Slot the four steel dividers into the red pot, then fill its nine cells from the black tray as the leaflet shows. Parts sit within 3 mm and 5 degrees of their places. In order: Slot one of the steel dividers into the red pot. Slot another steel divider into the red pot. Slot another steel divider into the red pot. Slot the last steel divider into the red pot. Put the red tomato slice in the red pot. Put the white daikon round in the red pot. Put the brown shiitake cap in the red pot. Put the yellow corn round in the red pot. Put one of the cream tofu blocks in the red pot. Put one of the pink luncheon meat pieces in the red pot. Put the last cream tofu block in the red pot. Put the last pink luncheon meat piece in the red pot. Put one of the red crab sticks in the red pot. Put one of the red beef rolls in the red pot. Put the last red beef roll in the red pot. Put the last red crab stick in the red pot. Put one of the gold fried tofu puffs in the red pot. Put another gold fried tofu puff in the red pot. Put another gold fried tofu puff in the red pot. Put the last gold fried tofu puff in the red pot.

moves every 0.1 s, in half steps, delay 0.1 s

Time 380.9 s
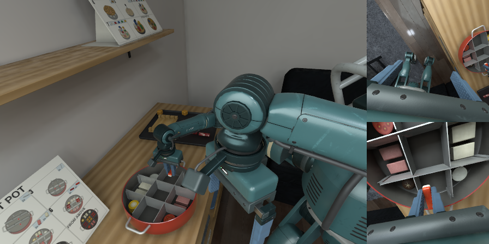C531 R473661402502600507408499539017e530617445 L512584303500600500456500590110e577542267

R500554500
R502558501
R500554500
R500546500
R500534500
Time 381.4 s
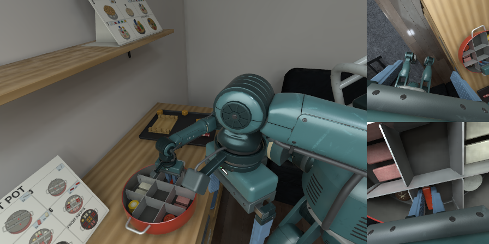C531 R473676402502600507408499539017e531620444 L512584303500600500456500590110e577542267

R500518500
hold
hold
R500500500500500500504
hold
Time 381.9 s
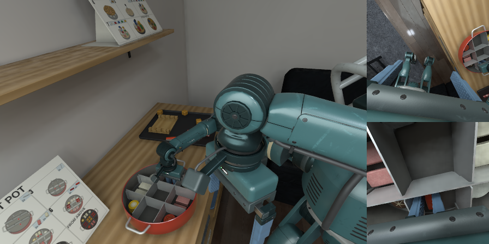C531 R473679402502600507408499539021e531621444 L512584303500600500456500590110e577542267

R500486500
R500462500
R500438500
R500422500
R503422505500502500500
